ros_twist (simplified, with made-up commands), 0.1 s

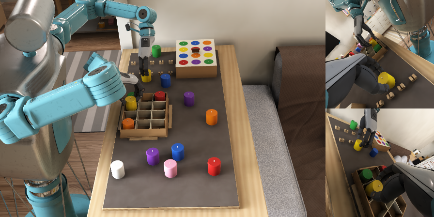R 381 104 84, 0 1 -100, 87 50 0, 34, tips 16 23 124, 24 72 125, 6 73 125. L 424 328 65, 0 0 -100, 0 100 0, 37, tips 15 -21 125, 24 -73 125, 6 -73 125. Base. Camera 600 -1106 997, -6 78 -62, 100 3 -6

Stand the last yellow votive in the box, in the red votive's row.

right_twist: {linear: {x: -0.003, y: 0.009, z: -0.050}, angular: {x: 0.00, y: 0.00, z: 0.00}}
right_gripper: {position: 0.020}
right_thumb: {thumb_x: 0.000, thumb_y: 0.000, thumb_z: 0.000}
right_index: {index_x: 0.000, index_y: 0.000, index_z: 0.000}
right_middle: {middle_x: 0.000, middle_y: 0.000, middle_z: 0.000}
left_twist: {linear: {x: 0.001, y: 0.000, z: -0.016}, angular: {x: 0.00, y: 0.00, z: 0.00}}
left_gripper: {position: 0.033}
left_thumb: {thumb_x: 0.000, thumb_y: 0.010, thumb_z: 0.010}
left_index: {index_x: 0.010, index_y: 0.003, index_z: 0.010}
left_middle: {middle_x: 0.000, middle_y: -0.004, middle_z: 0.010}
cmd_vel: {linear: {x: 0.000, y: 0.000}, angular: {z: 0.00}}
